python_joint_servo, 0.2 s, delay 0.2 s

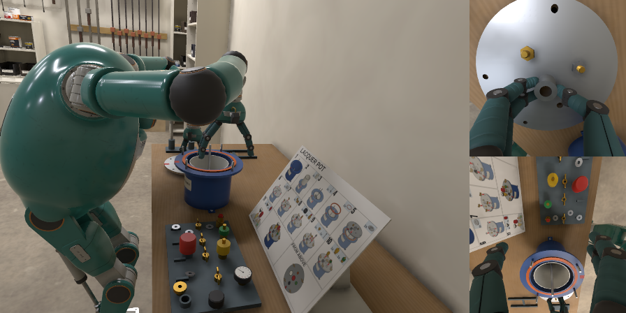R joints 95 80 -57 128 -77 95 70, 386 -218 265, 1 0 -100, -100 -3 -1, 126, tips 0 -73 146, 12 72 147, -12 72 147. L joints 79 81 -86 130 -110 65 42, 349 267 43, 1 -1 -100, 87 -49 1, 22, tips 0 19 144, 12 -21 146, -12 -20 146. Torso joints 434. Base. Camera 198 -978 561, 25 90 -37, 97 -23 9
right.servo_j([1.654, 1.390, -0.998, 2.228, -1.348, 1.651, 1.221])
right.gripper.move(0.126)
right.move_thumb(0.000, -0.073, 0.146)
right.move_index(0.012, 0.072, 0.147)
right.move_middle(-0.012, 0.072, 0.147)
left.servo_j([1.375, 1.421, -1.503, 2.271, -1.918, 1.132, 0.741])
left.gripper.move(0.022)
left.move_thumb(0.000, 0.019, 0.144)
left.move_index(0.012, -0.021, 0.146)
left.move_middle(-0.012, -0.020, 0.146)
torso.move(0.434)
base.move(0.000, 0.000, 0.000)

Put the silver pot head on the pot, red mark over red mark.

right.servo_j([1.650, 1.390, -1.000, 2.228, -1.351, 1.649, 1.220])
left.servo_j([1.556, 1.531, -1.426, 2.373, -1.680, 1.253, 0.708])
left.gripper.move(0.008)
left.move_thumb(0.000, -0.013, 0.126)
left.move_index(0.012, 0.006, 0.134)
left.move_middle(-0.012, 0.008, 0.134)
